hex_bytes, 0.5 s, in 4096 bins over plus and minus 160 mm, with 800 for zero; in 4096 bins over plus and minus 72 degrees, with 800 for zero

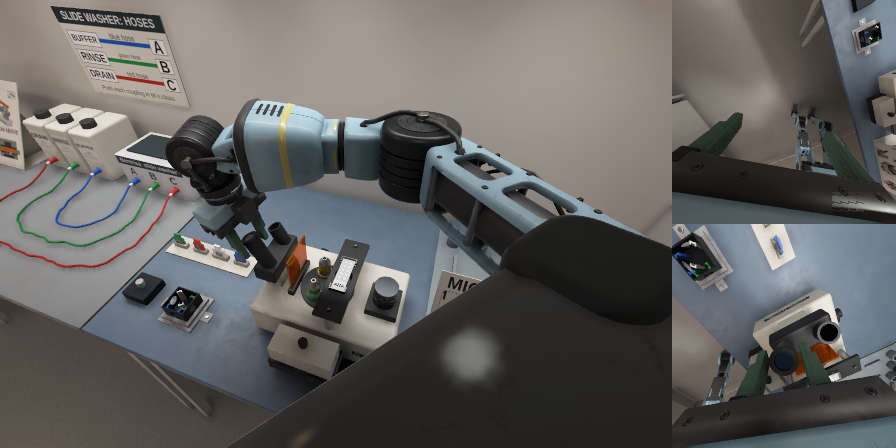R -159 436 400, 19 98 0, 55 -11 83, 42. L -444 248 13, 0 100 0, 85 -1 53, 110. Base. Head -32 44. Camera 653, 0 69 72, 100 0 0

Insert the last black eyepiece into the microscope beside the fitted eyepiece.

83E80771F8008008009DA800800800800800800000800800800800800
